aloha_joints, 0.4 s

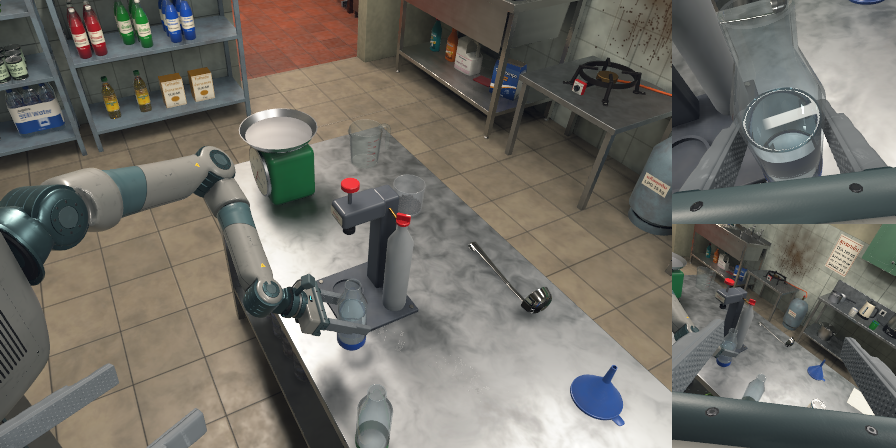R joints 67 37 -22 133 -90 67 2, 485 -41 643, 29 93 -22, 94 -24 26, 128. L joints 17 70 -55 119 -10 -72 -77, 553 540 113, 73 46 -51, 53 -85 0, 71. Torso joints 825. Camera 746 -238 1112, -23 71 -66, 95 31 0
[0.290, 1.224, -0.963, 2.077, -0.178, -1.256, -1.337, 0.55, 1.166, 0.641, -0.381, 2.325, -1.565, 1.168, 0.031, 1.00, 0.825]

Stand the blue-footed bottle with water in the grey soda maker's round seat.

[0.242, 1.272, -0.951, 2.100, -0.169, -1.314, -1.254, 0.51, 1.166, 0.641, -0.380, 2.327, -1.565, 1.168, 0.032, 1.00, 0.825]
